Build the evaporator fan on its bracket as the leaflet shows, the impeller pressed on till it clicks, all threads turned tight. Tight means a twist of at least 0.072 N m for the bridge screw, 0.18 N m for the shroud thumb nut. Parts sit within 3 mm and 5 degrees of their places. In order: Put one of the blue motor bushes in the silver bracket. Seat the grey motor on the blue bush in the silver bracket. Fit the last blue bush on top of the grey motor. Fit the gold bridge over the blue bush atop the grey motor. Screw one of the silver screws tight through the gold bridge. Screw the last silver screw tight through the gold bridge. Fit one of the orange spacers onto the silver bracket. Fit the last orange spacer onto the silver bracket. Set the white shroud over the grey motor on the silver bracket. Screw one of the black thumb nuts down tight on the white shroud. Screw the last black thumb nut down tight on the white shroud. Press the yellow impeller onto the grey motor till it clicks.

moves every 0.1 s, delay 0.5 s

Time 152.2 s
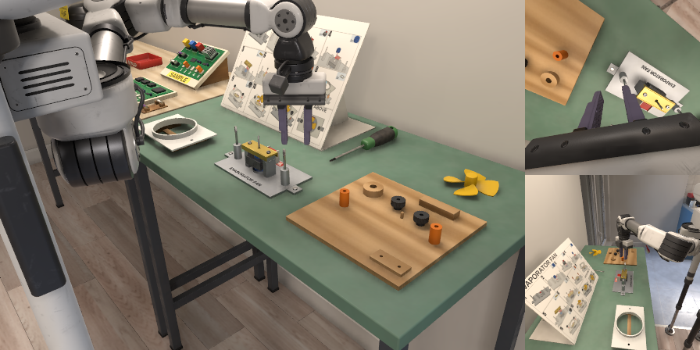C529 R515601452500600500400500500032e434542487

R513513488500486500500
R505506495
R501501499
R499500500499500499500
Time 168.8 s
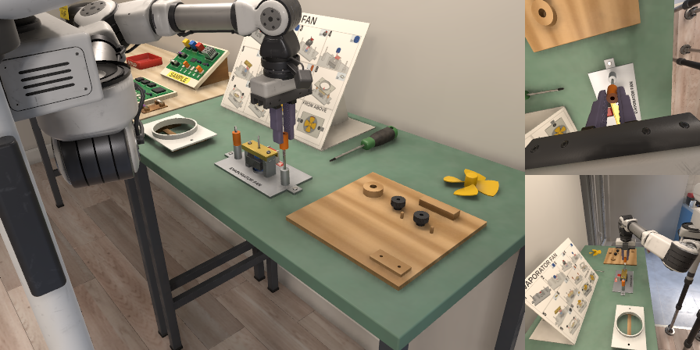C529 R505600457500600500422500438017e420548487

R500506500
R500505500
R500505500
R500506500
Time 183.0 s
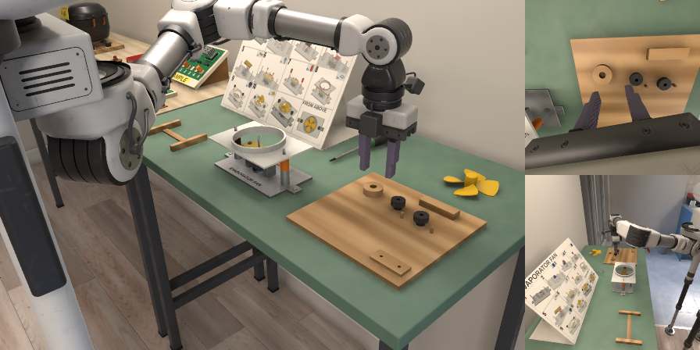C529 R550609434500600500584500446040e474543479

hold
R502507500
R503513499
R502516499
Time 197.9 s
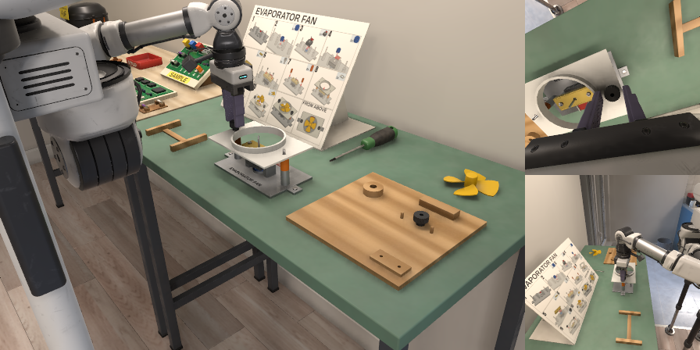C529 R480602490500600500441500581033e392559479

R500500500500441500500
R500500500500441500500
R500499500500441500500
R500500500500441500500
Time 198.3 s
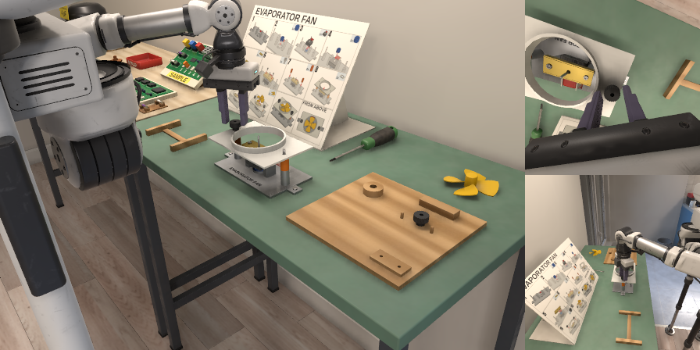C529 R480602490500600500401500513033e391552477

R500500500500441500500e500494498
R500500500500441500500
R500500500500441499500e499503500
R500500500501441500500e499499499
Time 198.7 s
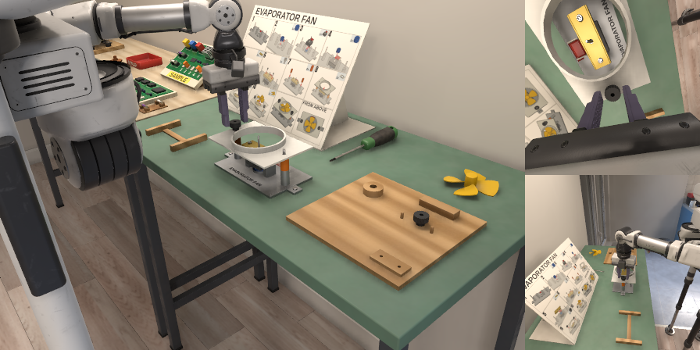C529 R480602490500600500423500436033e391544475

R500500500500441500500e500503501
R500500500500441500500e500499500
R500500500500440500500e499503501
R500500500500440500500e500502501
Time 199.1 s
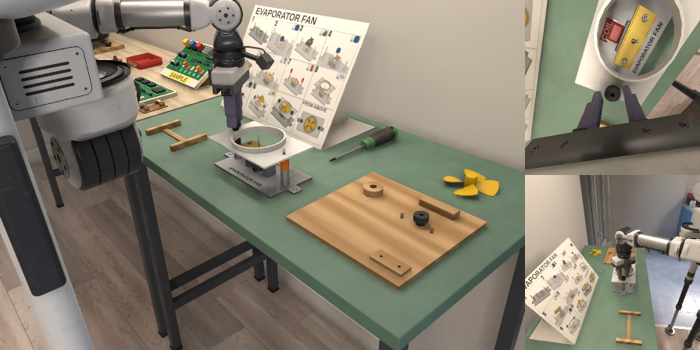C529 R480602490500600500496500400033e391541474

R500500500500441500500e500498499
R500500500500441500482e500501500
R500500500500441500500
R501500500500445500500e500504502
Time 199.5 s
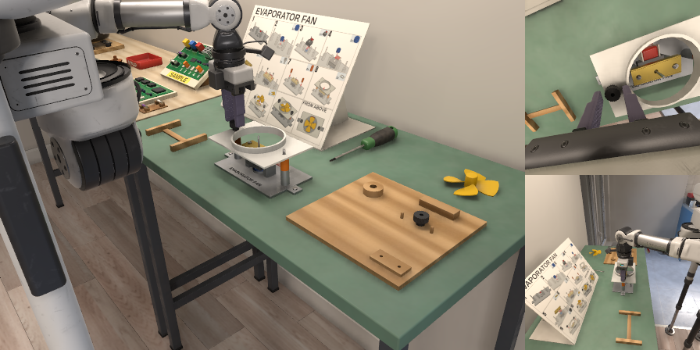C529 R480602490500600500571500430033e391542474

R500500500500464500500e499508503
R500500500500485500500
hold
hold
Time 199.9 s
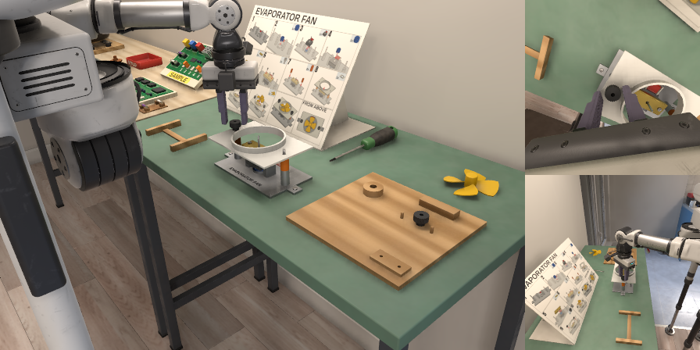C529 R480602490500600500600500505033e391542474

hold
hold
R500500501500523500500
R500500501500546500500
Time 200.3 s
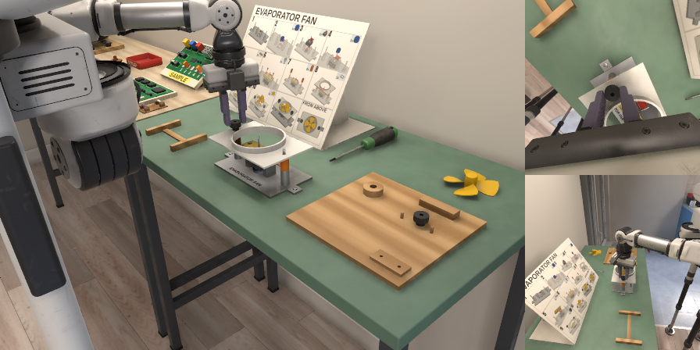C529 R480602490500600500593500537024e391544474

R500500501500558500500
R500500501501559500500
R500500501501560500500e501523507
R500500501500560500500
R500500501500560500500
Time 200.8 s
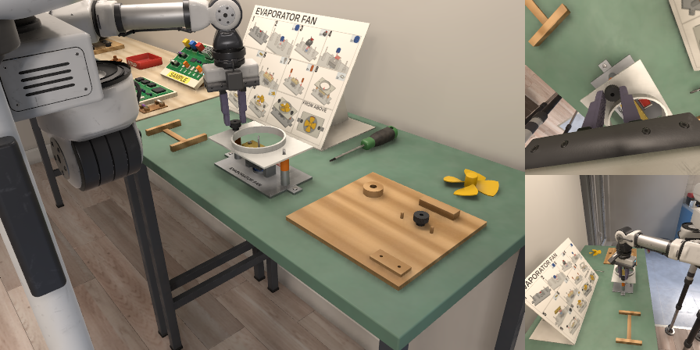C529 R480602490500600499600500508024e391546475

R500500501500560500500e501511503
R500500501500560500500e500499500
R500500501500559500500
R500500500500559500500e501503501
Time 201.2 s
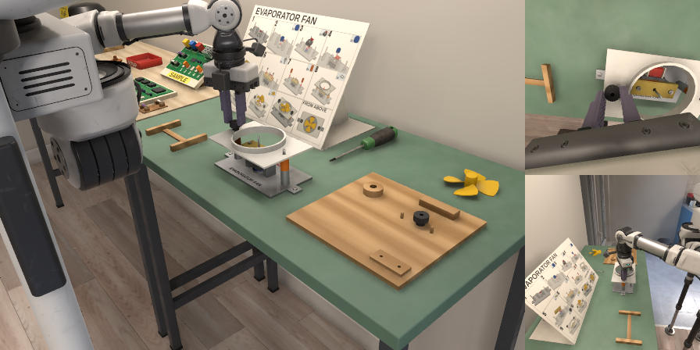C529 R480602490500600500573500432024e391555478

R500500500500559500500e499498499
R500500500500559500500
R500500500500560500500e499502500
R500500500500560500500e500496499
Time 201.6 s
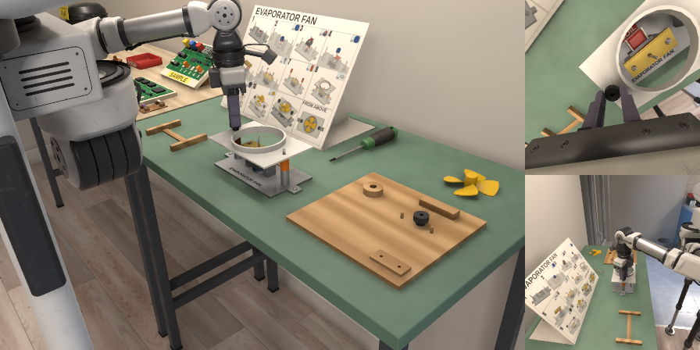C529 R480602490500600500498500400024e391557478

R500500500500559500500
R500500500500559500500e501503501
R500500500500559500500e499497499
R500500500500559500500
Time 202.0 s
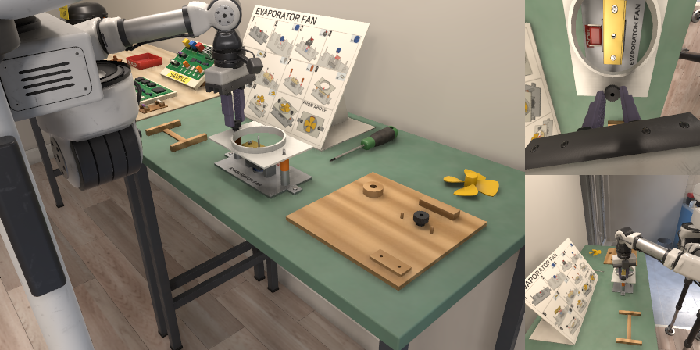C529 R480602490500600500425500434024e392558479

R500500500500559500510
R500500500500560500509e499498499
R500500500500556500500
R499500500500536500500e500497499
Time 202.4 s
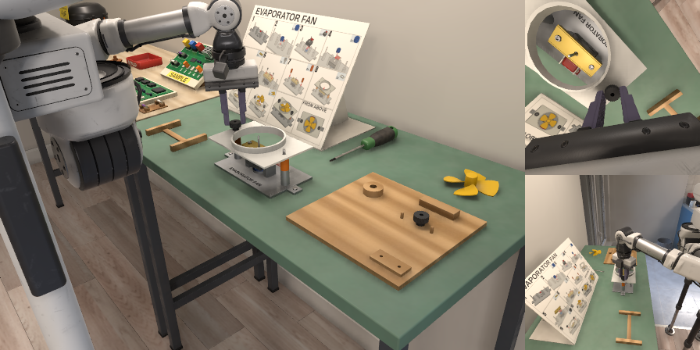C529 R480602490500600500401500511024e391557478

R500501500500515500500
hold
R500500500500496500500
R500500500500476500500
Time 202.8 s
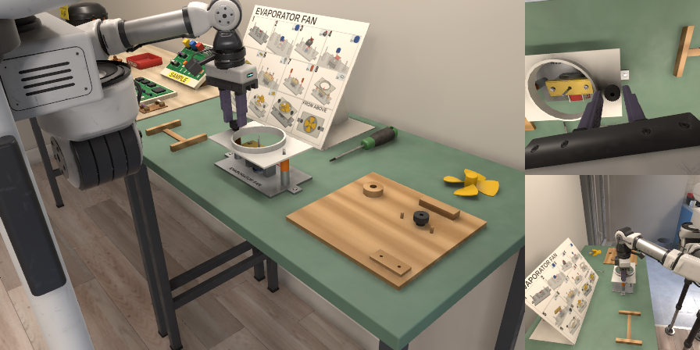C529 R480602490500600500440500580033e391557478

R500500500500455500500
R500500500500444500500
R500499500500441500500
R500499500500441500500e499479494
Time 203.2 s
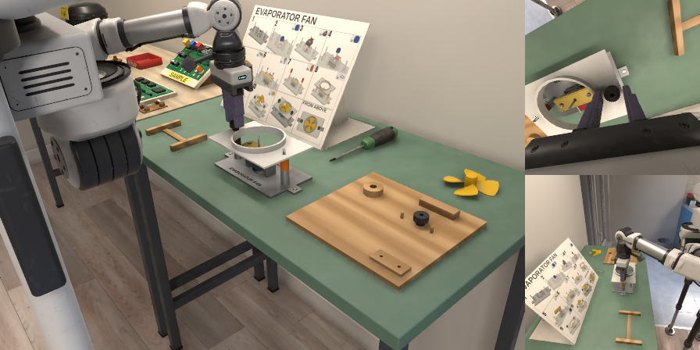C529 R480602490500600500450500587033e391558479

R500500500500441500500e499485495
R500500500500441499500
R500500500500441499500
R500500500500441500500
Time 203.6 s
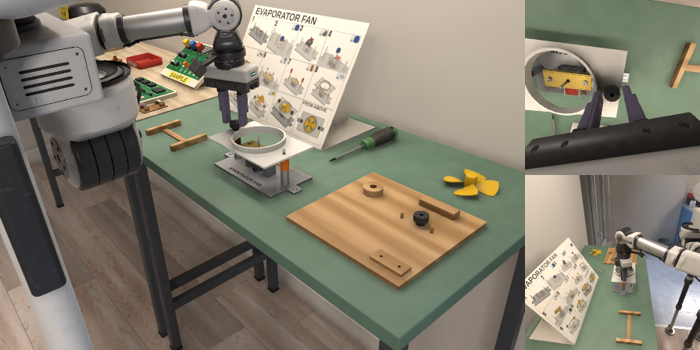C529 R480602490500600500406500534033e391552477

R500500500500441500500e502484495
R500500500500441500500e501493498
R500500500500441500500e499505502
R500500500500441500500
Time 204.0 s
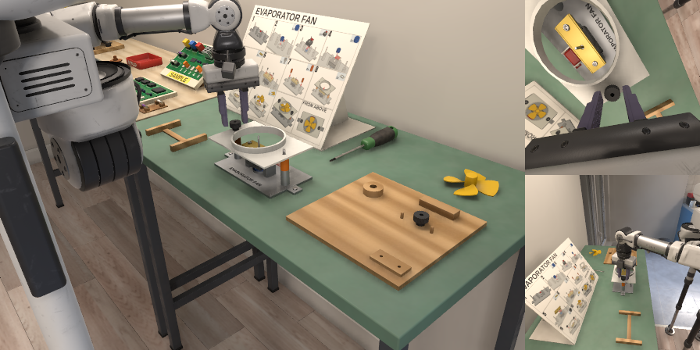C529 R480602490500600500412500453033e391545475

R501500500500441500500e499503501
R500500500500440500500e499499499
R500500500500441499500e499503500
R500500500501441500500e499499499
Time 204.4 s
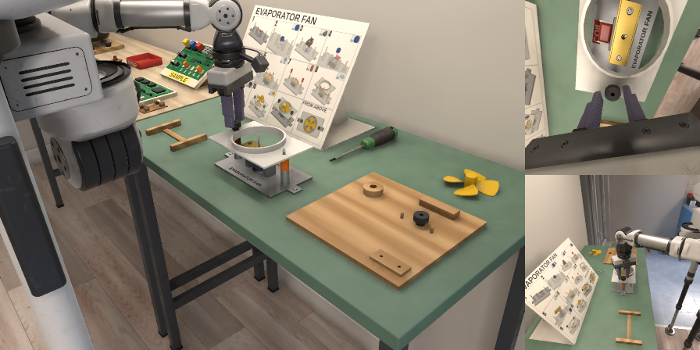C529 R480602490500600500475500403033e391542474

R500500500500441500500e500497499
R500500500500441500500e500501501
R500500500500441500482e499500500
R500500500500441500500e500505502
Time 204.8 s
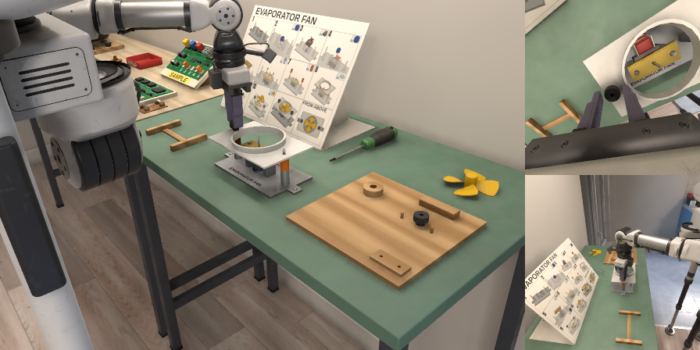C529 R480602490500600500555500417033e391542474

R500500500500444500500
R500500500500463500500
R500500500
hold
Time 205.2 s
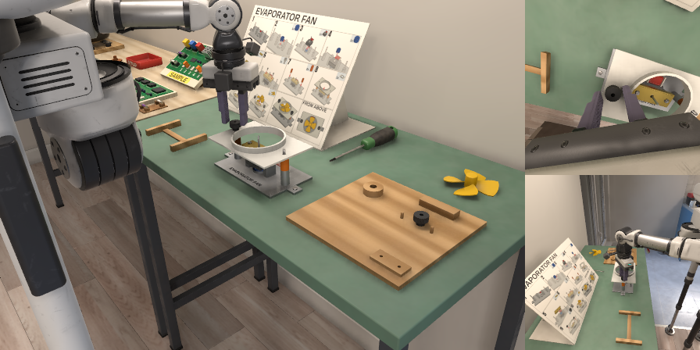C529 R480602490500600500599500484033e391542474

hold
hold
hold
R500500500500523500500e499512504
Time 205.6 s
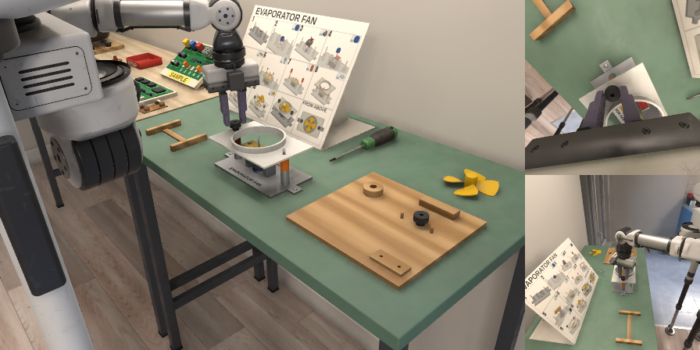C529 R480602490500600500593500537024e391540473

R500500500500546500500
R500500500500558500500
R500500500500559500500
R500500500500559500500
R500500500500559500500
R500500500500559500500
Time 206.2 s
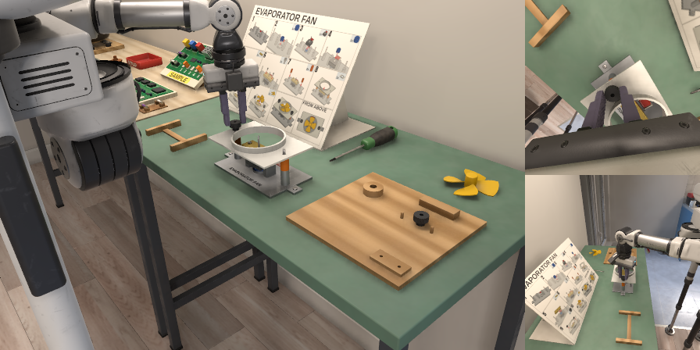C529 R480602490500600500600500507024e391544475

R500500500500559500500e502520506
R499500500500559500500
R499500500500559500500e501504501
R499500500500559500500e500497499
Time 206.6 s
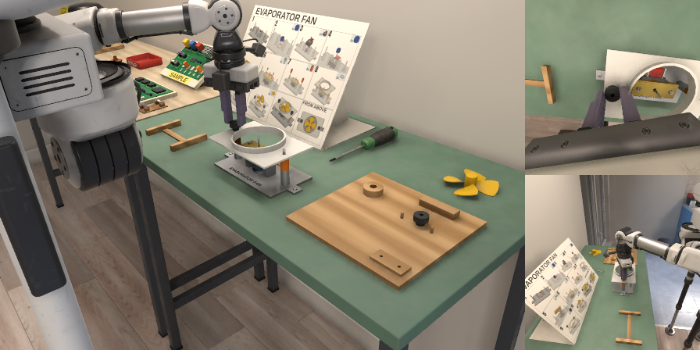C529 R480602490500600500573500431024e391552477

R499500500500559500500
R499500500500560500500e500497499
R499500501501560500500
R499500501501559500500e501504501
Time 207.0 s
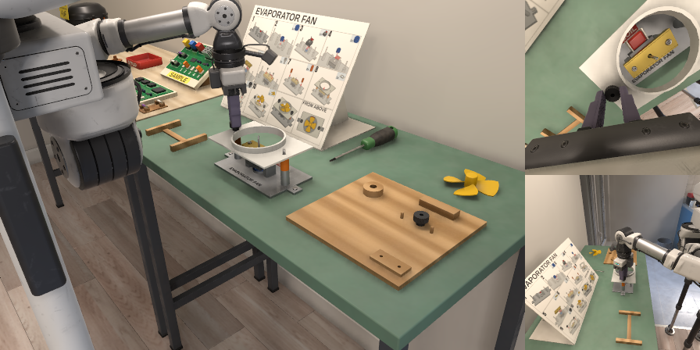C529 R480602490500600500498500400024e391558479

R499500501501559500500e500496499
R500500501501559500500e500495499
R500500501501559500500
R500500501500559500500e500496499
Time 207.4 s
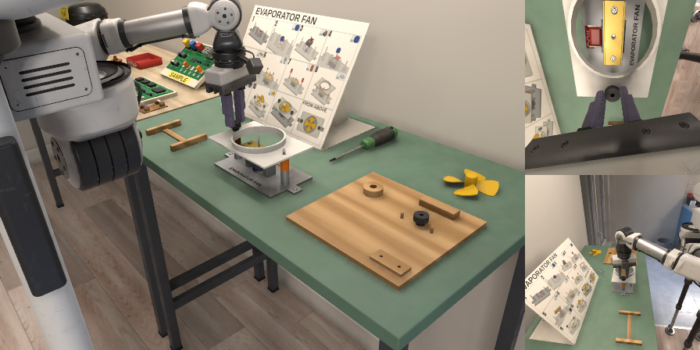C529 R480602490500600499424500434024e391558478

R500500501500559500510
R500500501500559500509e501503501
R500500501500555500500
R500500501501536500500
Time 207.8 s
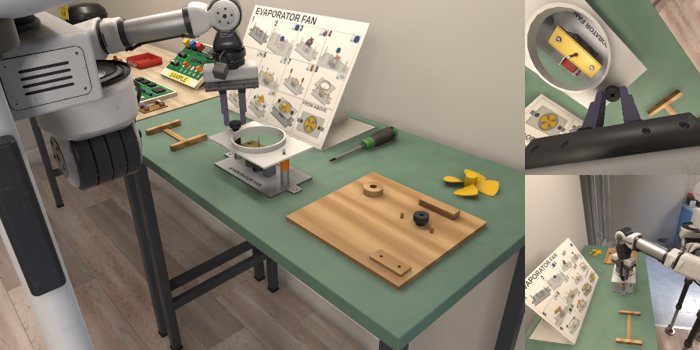C529 R480602490500600500401500511024e392559479

R500500501501515500500
hold
R500500500500496500500
R500500500500477499500
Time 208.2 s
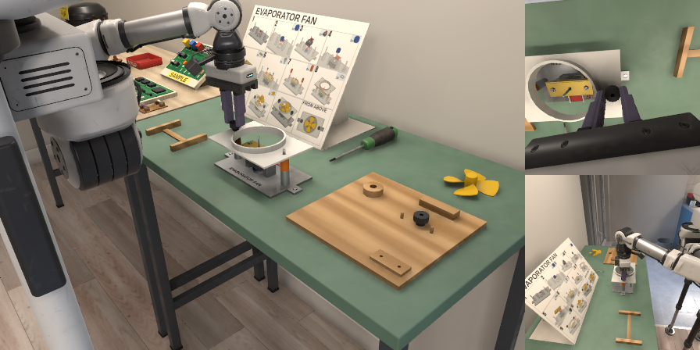C529 R480602490500600499440500580024e392560479

R500500500500456499500
R500500500500443500500
R500500499499441500500
R500500500500441500500
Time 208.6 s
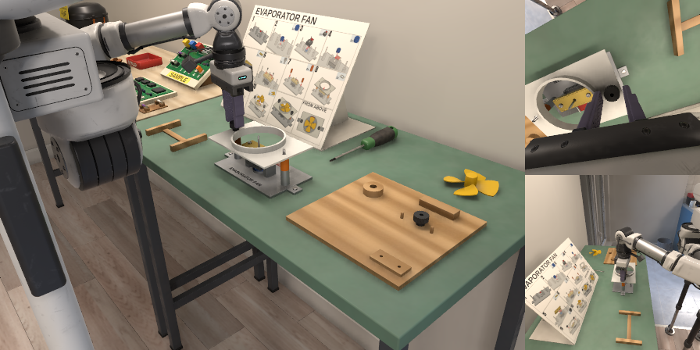C529 R480602490500600500450500586033e392560479

R500500500500441500500e499479494
R500500500500441500500
R500500500500441499500
R500499500500441499500
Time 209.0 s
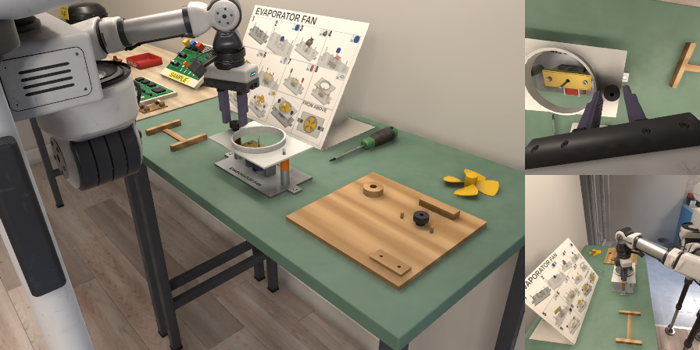C529 R480602490500600500406500534033e391555478

R500500500500441500500
R500500500500441500500e501488496
R500500500500441500500e500495498
R500500500500440499500e498503500
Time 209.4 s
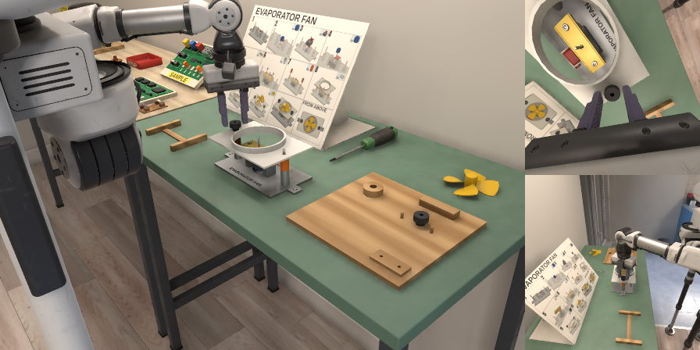C529 R480602490500600500412500453033e391547475

R500500500500440500500e500502501
R500500500500441500500e500497499
R500500500500441500500e500500500
R500500500500441500500e500498499
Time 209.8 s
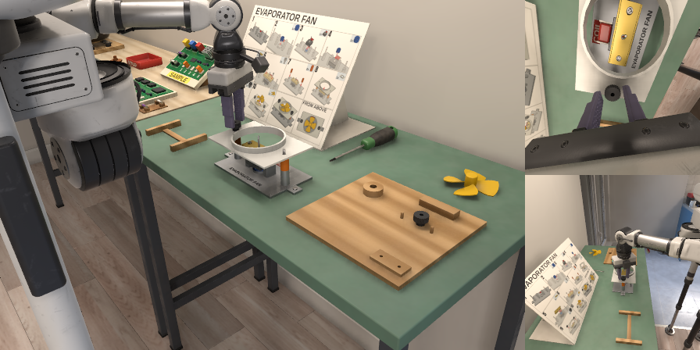C529 R480602490500600500475500403033e391542474

R500500500500441500500e500505502
R500500500500441500500
R501500500500441500482e500496499
R500500500500441500500e499501500
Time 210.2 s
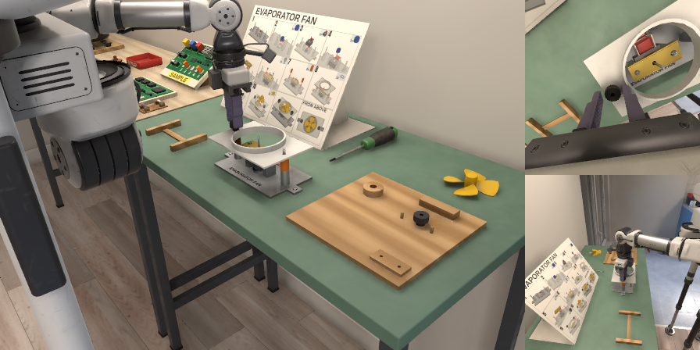C529 R480602490500600500555500417033e391542474

R500500500500445500500e499507502
R500500500500464500500
R500500500500485500500
hold
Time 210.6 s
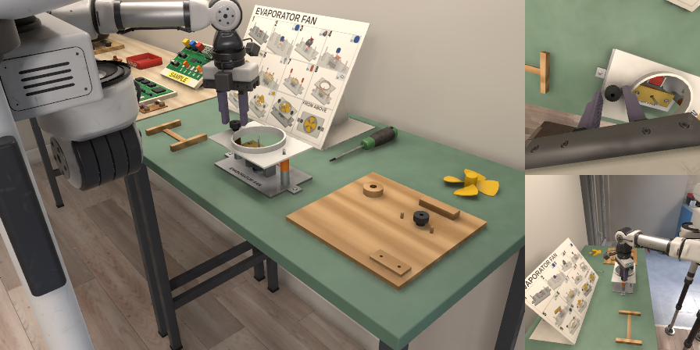C529 R480602490500600500599500485033e391541473

hold
hold
hold
R500500500500523500500
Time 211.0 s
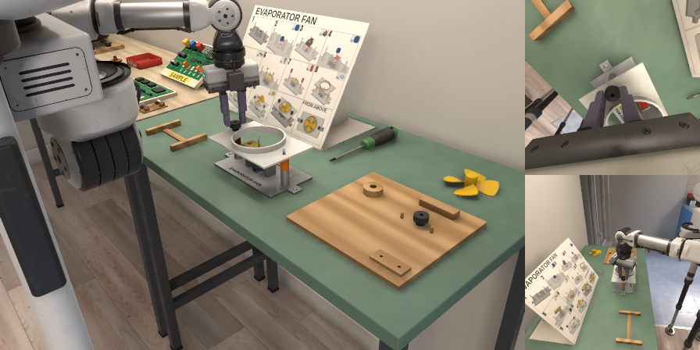C529 R480602490500600500593500537024e391542474

R500500500500546500500
R500500500500558500500
R500500500500559500500e499522507
R500500500500559500500
R500500500500559500500
R500500500500559500500
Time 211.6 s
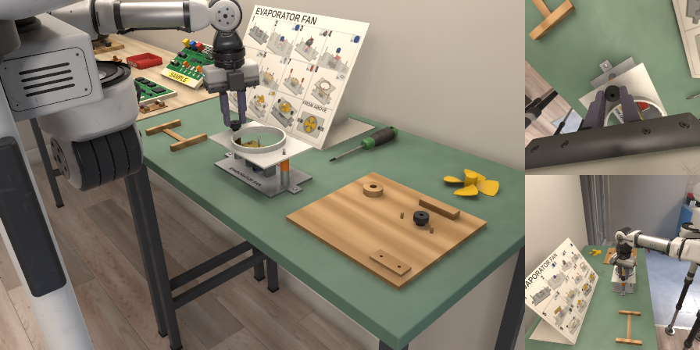C529 R480602490500600500598500517024e391545475

R500500500500559500500
R499500500500559500500
R499500500500559500500e499502500
R499500500500559500500
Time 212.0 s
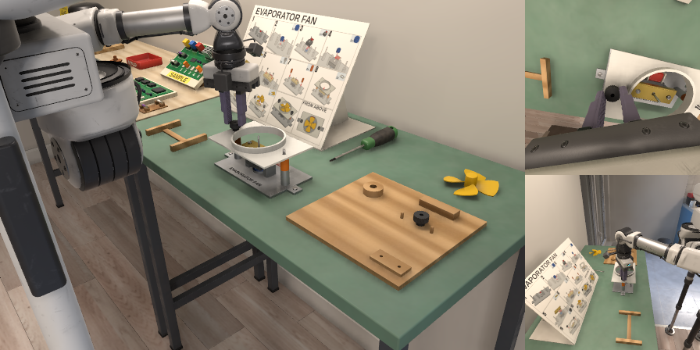C529 R480602490500600500579500439024e391553477

R499500500500559500500e499502500
R499500500500560500500e498495498
R499500501500560500500
R499500501500559500500e500501500
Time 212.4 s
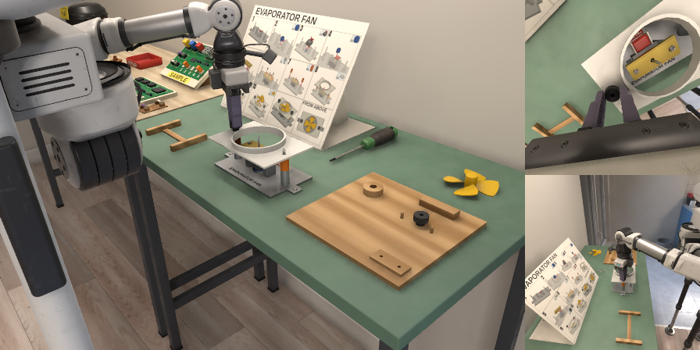C529 R480602490500600500509500400024e392558479

R499500501500559500500e499498499
R500500501500559500500
R500500501500559500500e499501500
R500500501500559500500e498494498
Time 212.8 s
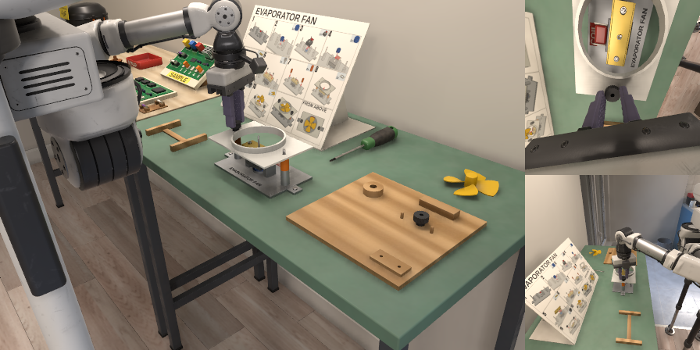C529 R480602490500600500432500427024e392558479

R500500501500559500510
R500500501500559500509
R500500501500555500500
R500500500500536500500
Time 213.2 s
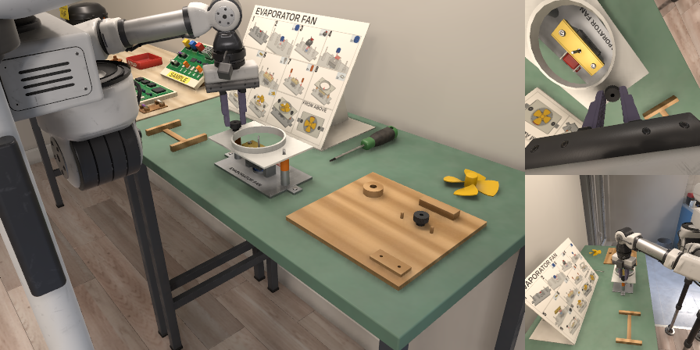C529 R480602490500600500400500501024e392559479

R500500500500515500500
hold
R500500500500496500500
R500500500500477500500
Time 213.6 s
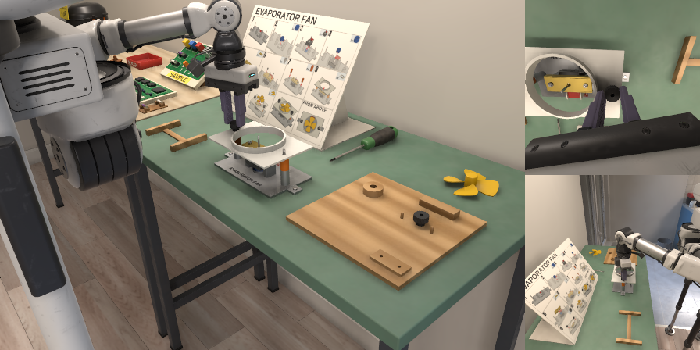C529 R480603490500600500433500574034e392561479

R500500500500456500500
R500500500500443500500
R500500500500441500500e498481495
R500500500500441500500
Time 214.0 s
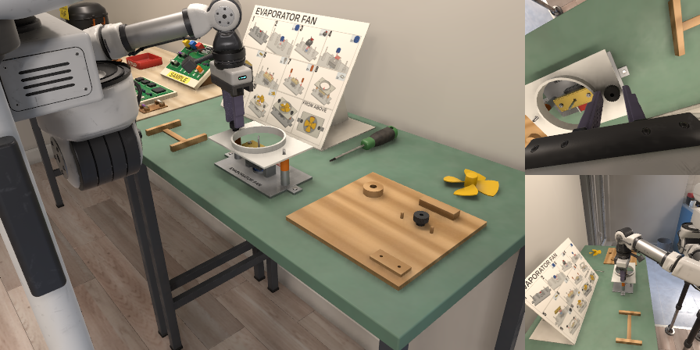C529 R480603490500600500451500587033e392562479

R500500500500441500500
R500500500500441500500
R500500500500441500500
R500499500500441500500
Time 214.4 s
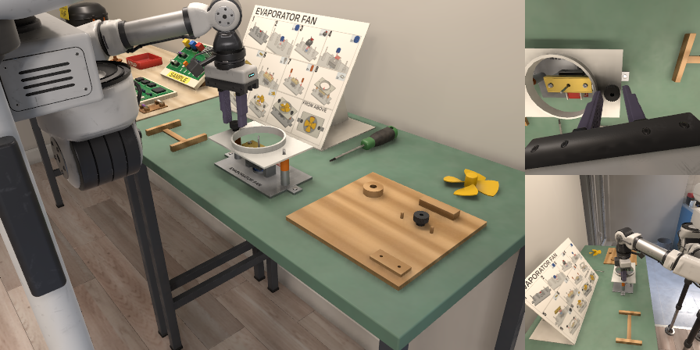C529 R480603490500600500410500543033e391556478

R500500500500441500500
R500500500501441500500
R500500500501441499500e499492496
R500500500500441499500
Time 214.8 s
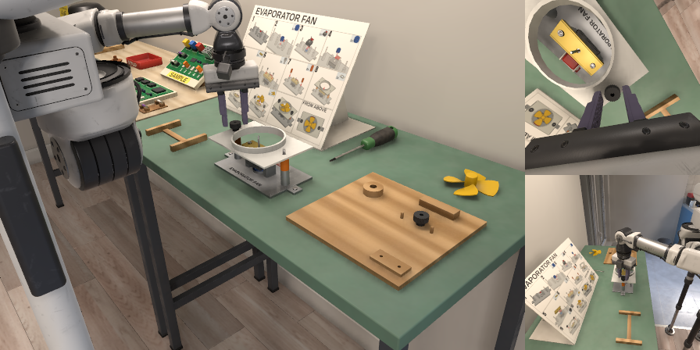C529 R480603490500600500407500463033e391548476

R500500500500440499500e499504501
R500500500500440500500e501499500
R500500499500441500500e500503501
R500500500500441500500e500500500
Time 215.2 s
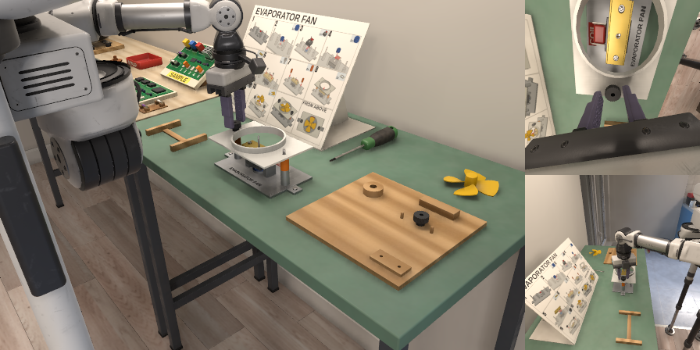C529 R480603490499600500465500406033e391542474

R500500500500441500500e500505502
R500500500500441500500e500502501
R500500500500441500482e500497499
R500500500500441500500e500500500
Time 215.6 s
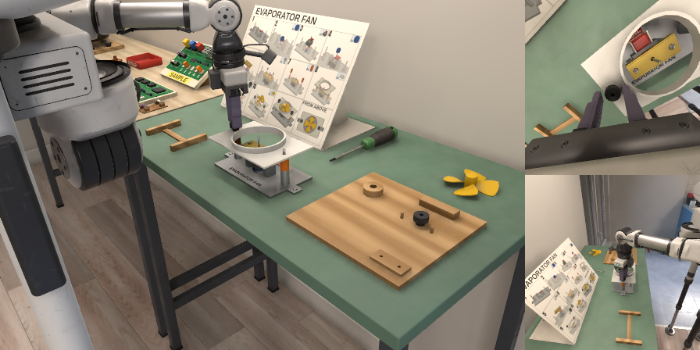C529 R480603490500600500546500411033e391542474

R500500500500445500500
R501500500500464500500
R500500500500485500500
R500500500
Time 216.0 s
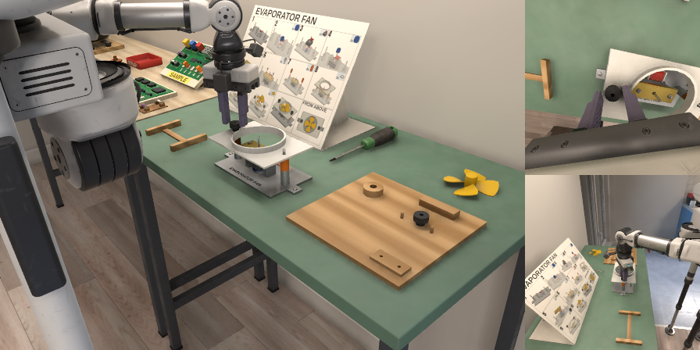C529 R480603490500600500597500474033e391542474

hold
hold
hold
R500500500500523500500e498512504
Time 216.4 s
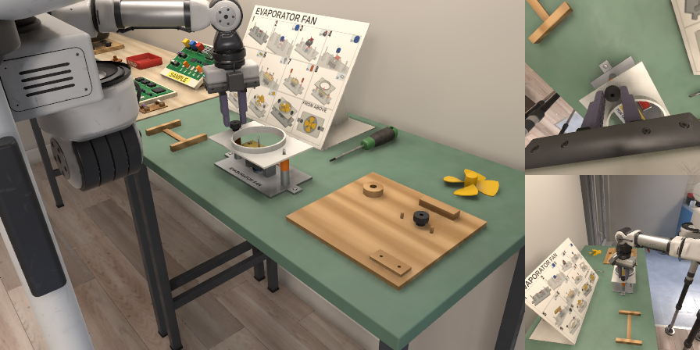C529 R480603490500600500593500536024e391540473

R500500500500546500500
R500500500500558500500
R500500500500559500500
R500500500500559500500
R500500500500559500500
R500500500500559500500
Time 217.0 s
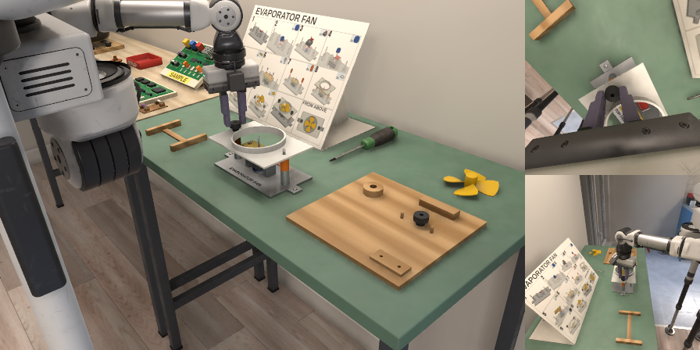C529 R480603490500600500599500517024e391544475

R500500500500559500500e501521506
R500500500500559500500
R499500500500559500500e499507501
R499500500500559500500e500498499
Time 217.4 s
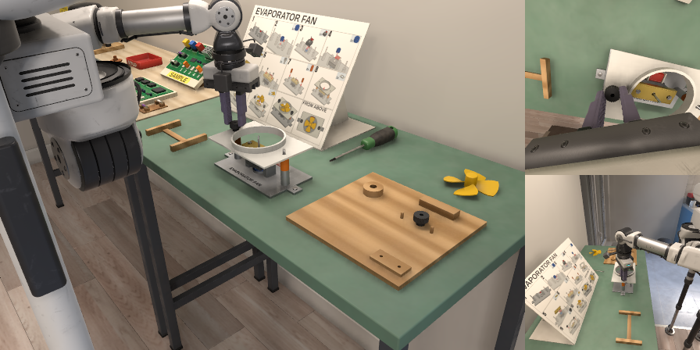C529 R480603490500600500579500439024e391552477

R499500500500559500500
R499500500500560500500e501500500
R499500501500560500500e500496499
R500500501500559500500
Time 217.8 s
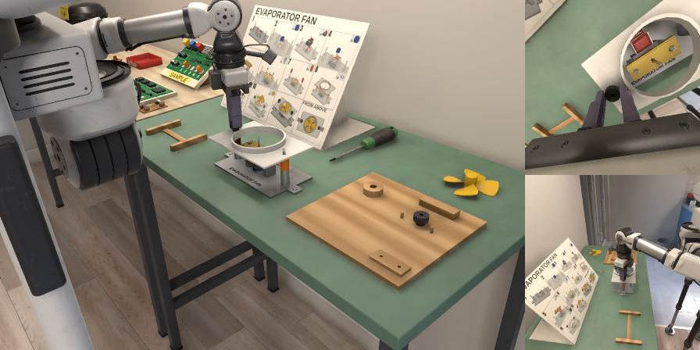C529 R480603490500600500509500400024e391558479

R500500501501557500500
R500500500500498500500
hold
hold
